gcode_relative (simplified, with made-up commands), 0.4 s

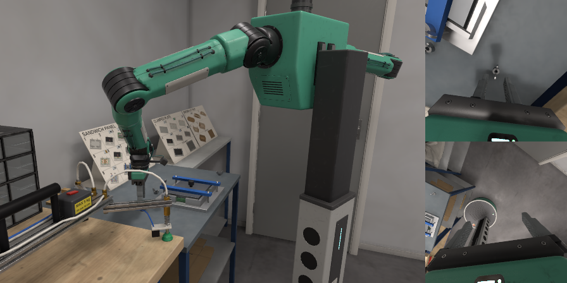R 286 -487 462, -1 0 -100, -35 -94 0, 110. L 408 455 59, 0 0 -100, -78 63 0, 34. Base. Camera -576 971 550, 72 -65 -24, -66 -75 2

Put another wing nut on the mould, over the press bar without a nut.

T1 G91 G1 X-0.5 Y-0.3 Z0.0
T2 G91 G1 X-0.8 Y-2.3 Z-21.8
